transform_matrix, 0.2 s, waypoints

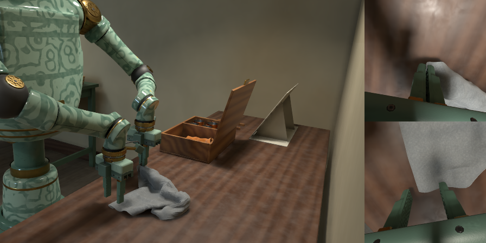R 377 -14 35, 0 -1 -100, 99 -17 0, 44. L 348 184 66, 0 -1 -100, 100 1 0, 2. Base. Camera 903 -681 516, -41 87 -28, 89 45 7
right matrix: 0.168 0.986 0.003 0.377 0.986 -0.168 -0.007 -0.014 -0.006 0.004 -1.000 0.035; gripper: 0.044
left matrix: -0.007 1.000 0.000 0.348 1.000 0.007 -0.010 0.184 -0.010 0.000 -1.000 0.066; gripper: 0.002
base: 0.000 0.000 0.000

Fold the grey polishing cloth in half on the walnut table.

right matrix: 0.164 0.987 0.001 0.378 0.986 -0.164 -0.007 -0.012 -0.007 0.002 -1.000 0.039
left matrix: -0.006 1.000 0.001 0.348 1.000 0.006 -0.008 0.183 -0.008 0.001 -1.000 0.066; gripper: 0.001
base: 0.000 -0.001 0.000
